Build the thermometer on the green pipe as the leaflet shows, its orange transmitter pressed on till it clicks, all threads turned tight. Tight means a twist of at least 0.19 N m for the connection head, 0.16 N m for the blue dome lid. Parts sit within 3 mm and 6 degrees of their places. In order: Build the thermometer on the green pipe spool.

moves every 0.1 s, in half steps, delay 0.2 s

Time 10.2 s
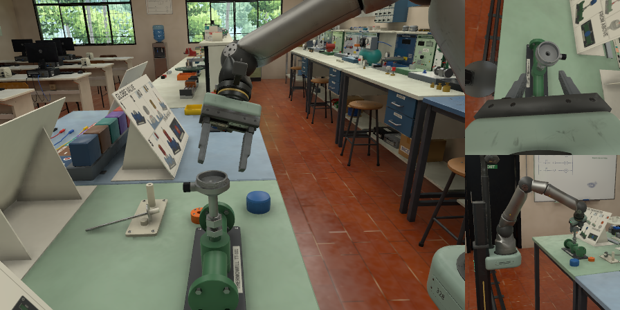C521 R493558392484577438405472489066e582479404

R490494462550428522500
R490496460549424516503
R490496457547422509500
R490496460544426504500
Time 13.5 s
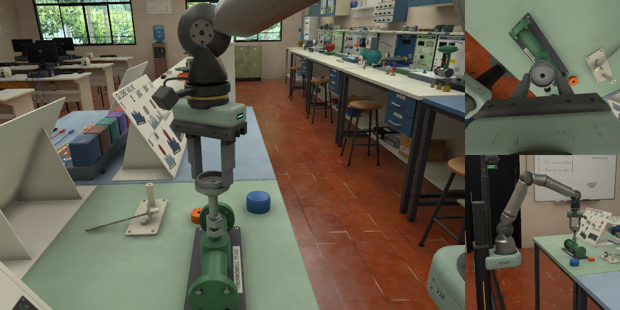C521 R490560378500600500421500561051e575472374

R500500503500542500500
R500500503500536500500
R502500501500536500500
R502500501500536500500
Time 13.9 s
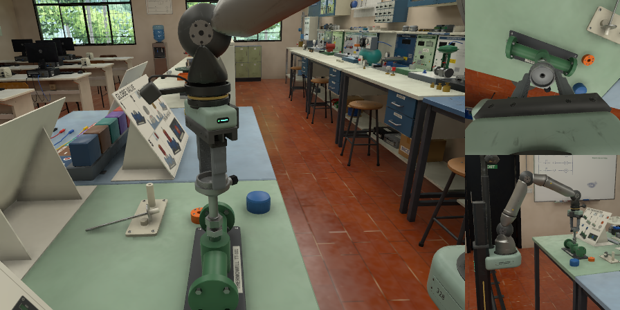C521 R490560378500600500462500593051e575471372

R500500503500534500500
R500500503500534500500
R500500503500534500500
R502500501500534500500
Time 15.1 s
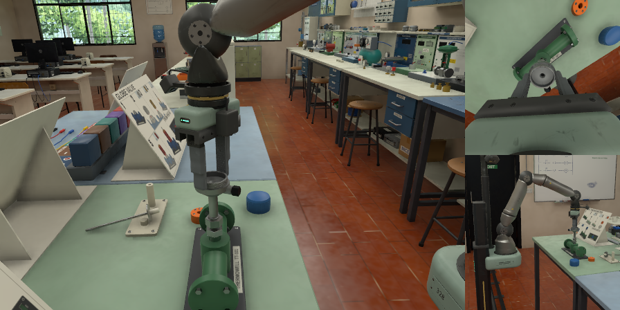C521 R490560378500600500561500579051e574471367

R502500501500536500500
R502500501500534500500
R502500501500550500500
R502500501500580500500e500500497
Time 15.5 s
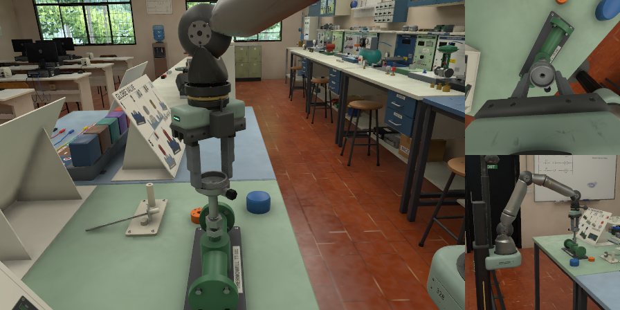C521 R490560378500600500582500557051e574471366

R502500501500584500500
R502500501500560500500
R502500501500542500500
R502500501500536500500
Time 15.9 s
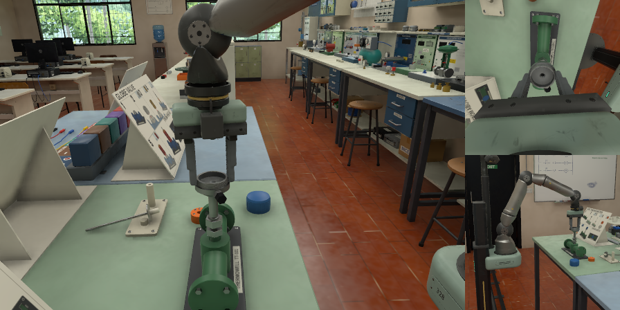C521 R490560378500600500600500510051e574471365

R502500501500534500500
R502500501500534500500
R502500501500550500500
R502500501500580500500
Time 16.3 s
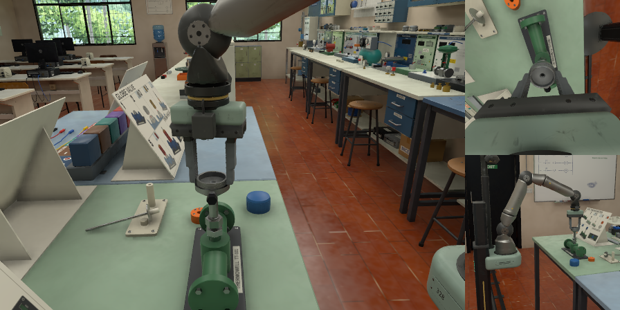C521 R490560378500600500597500477051e574471364

R502500501500600500500
R502500501500604500500
R502500501500582500500
R502500501500540500500
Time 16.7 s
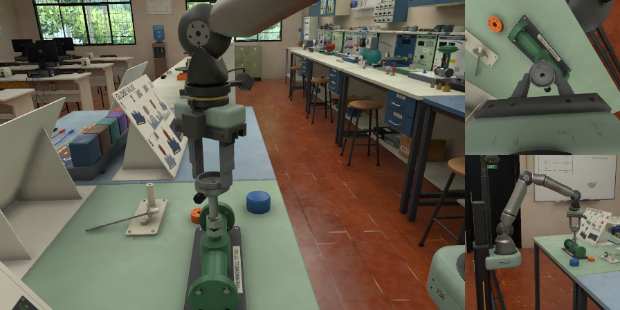C521 R490560378500600500573500431051e573471362

hold
hold
R502500501500498500511
hold
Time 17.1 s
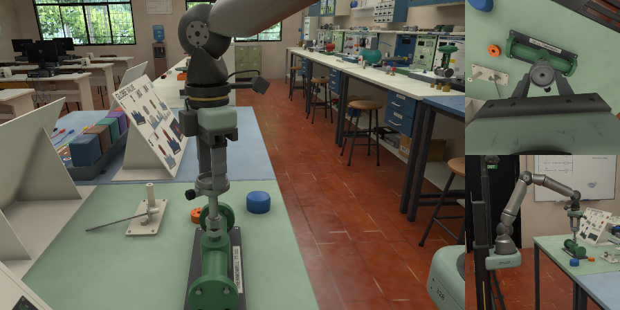C521 R490560378500600500542500409051e573471361

hold
R498500499500500500500
R498500499500492500500
R500500500500456500500
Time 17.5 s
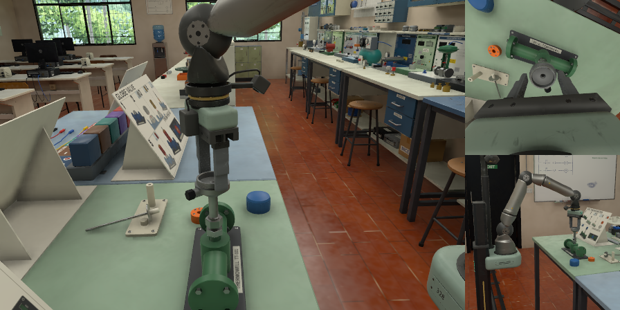C521 R490560379500600500543500410062e573471361

R500500500500418500500
R500500500500400500500
R500500500500398500500
R500500500500398500500
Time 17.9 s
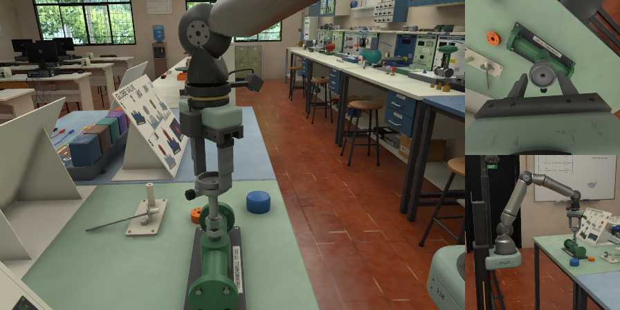C521 R490560378500600500569500428062e573471362

R500500500500396500500
R500500500500396500500
R500500500500396500500
R500500500500398500500
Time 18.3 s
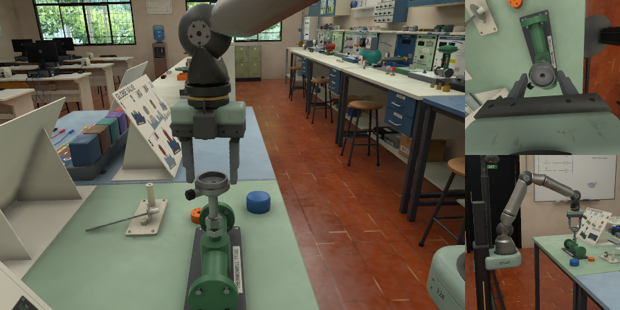C521 R490560378500600500600500498062e574471364

R500500500500398500500e501502520
R500500500500396500500
R502500501500396500500
R500500500501398498500
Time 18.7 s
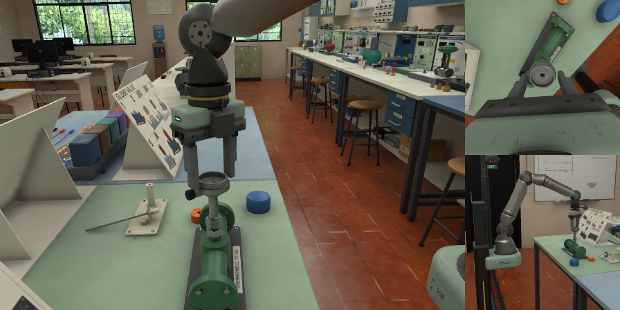C521 R490560378500600500572500569062e574471367

R500500500501398498500
R500500500500396500500
R500500500500396500500
R500500500500398500500
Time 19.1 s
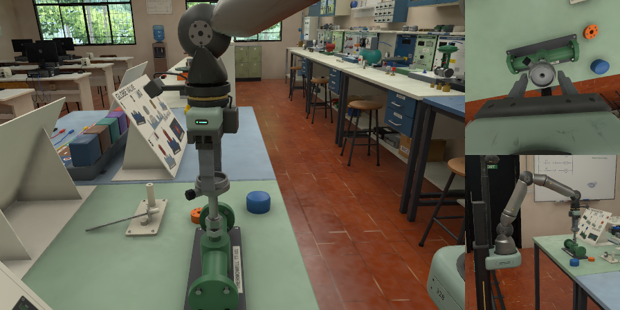C521 R490560379500600500502500600062e575471370

R500500500500398500500
R500500500500396500500
R500500500500396500500
R500500500500398500500
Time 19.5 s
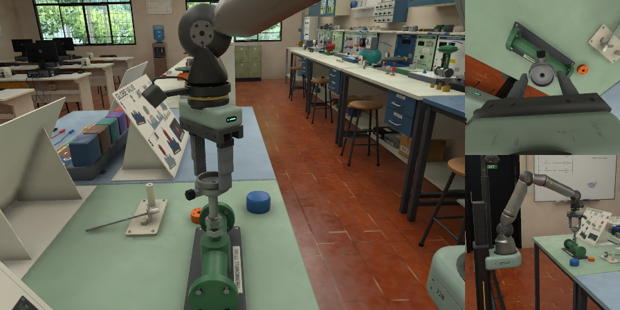C521 R490560379500600500431500572062e575472373

R500500500500398500500
R500500500500396500500e500504524
R500500500500404500500
R500500500500440500500
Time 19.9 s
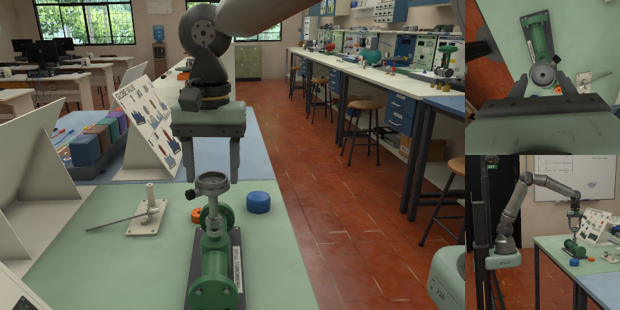C521 R490560378500600500400500502062e575472376

hold
R500500500
R500500503500500500480
R500500500
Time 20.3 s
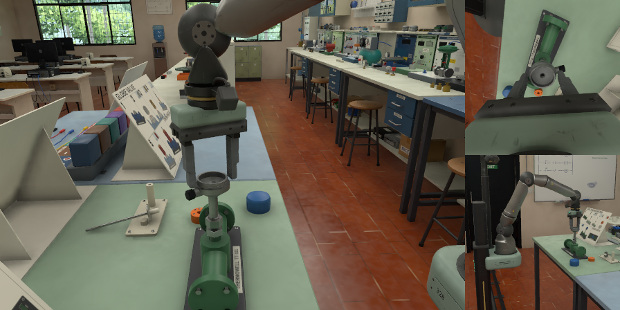C521 R490560378500600500410500457062e575473380

hold
hold
R502500501500508500500
R502500501500544500500
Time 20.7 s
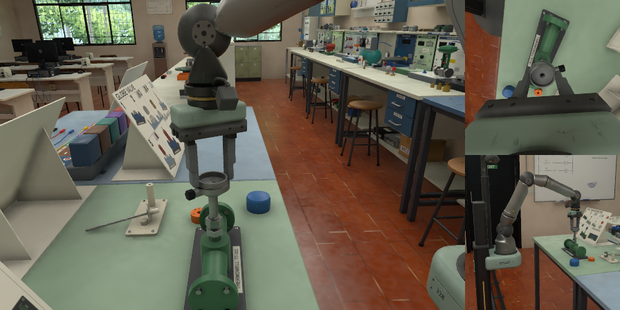C521 R489560378500600500410500456051e575473380

R502500501500582500500
R500500500500600500500
R500500500500604500500
R500500500500602500500
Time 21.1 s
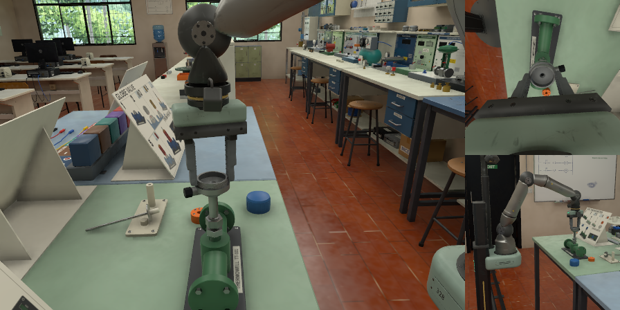C521 R490560378500600500400500496051e575472377

R500500500500602500500
R500500500500602500500
R500500500500602500500
R500500500500602500500
